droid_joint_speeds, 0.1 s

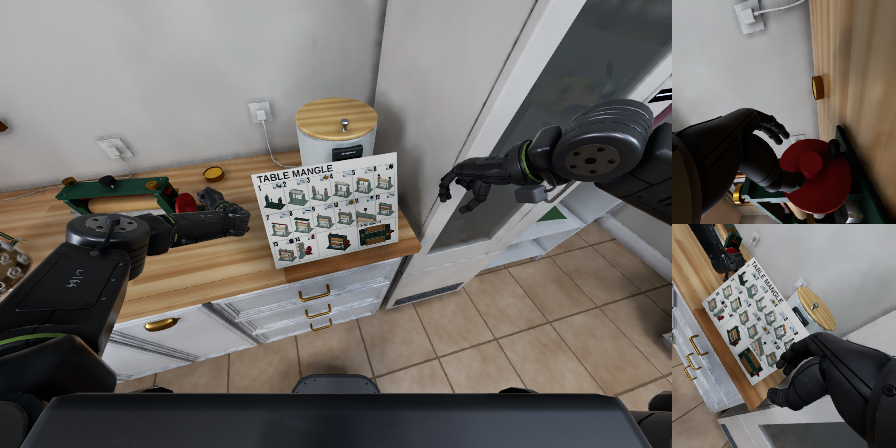R joints 89 79 -76 130 87 -64 18, 432 -233 338, 0 0 -100, 82 58 0, 26, tips 13 20 104, 20 59 105, 5 59 106, -8 34 55, -18 33 50. L joints 70 35 -117 61 1 -76 73, 638 444 107, 9 90 -42, -94 -6 -34, 48, tips 13 -9 104, 20 -69 105, 6 -70 105, -8 -34 55, -18 -33 50. Torso joints 910. Base. Head 0 52. Camera 129 -1 658, 61 0 -79, 0 -100 0

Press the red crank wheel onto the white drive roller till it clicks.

[0.00, 0.00, 0.00, 0.00, 0.00, 0.00, 0.00, 0.67, 0.000, 0.000, 0.000, 0.000, 0.000, 0.000, 0.000, 0.000, 0.000, 0.000, 0.000, 0.000, 0.000, 0.000, 0.000, 0.00, 0.02, 0.01, 0.05, -0.01, -0.03, 0.00, 0.40, 0.000, 0.000, 0.000, 0.000, 0.000, 0.000, 0.000, 0.000, 0.000, 0.000, 0.000, 0.000, 0.000, 0.000, 0.000, 0.000, 0.000, 0.000, 0.00, 0.00, 0.00]
